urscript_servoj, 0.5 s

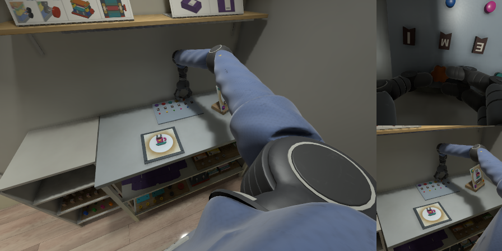R joints 93 42 -120 39 -71 22 18, 931 -716 821, 3 -1 -100, 29 96 0, 17, tips 0 -23 158, 15 19 160, -15 14 158. Torso joints 674. Camera 120 -63 1494, 54 -48 -69, -66 -75 0
servoj([1.6154, 0.7381, -2.0866, 0.6807, -1.2352, 0.3784, 0.3068])
rq_move(226)
set_thumb([0.000, -0.023, 0.158])
set_index([0.015, 0.019, 0.160])
set_middle([-0.015, 0.014, 0.158])
set_torso([0.674])

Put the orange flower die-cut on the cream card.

servoj([1.6264, 0.7305, -2.1403, 0.6840, -1.2083, 0.4243, 0.1886])
rq_move(228)
set_thumb([0.000, -0.020, 0.159])
set_index([0.015, 0.019, 0.161])
set_middle([-0.015, 0.018, 0.160])
set_torso([0.677])
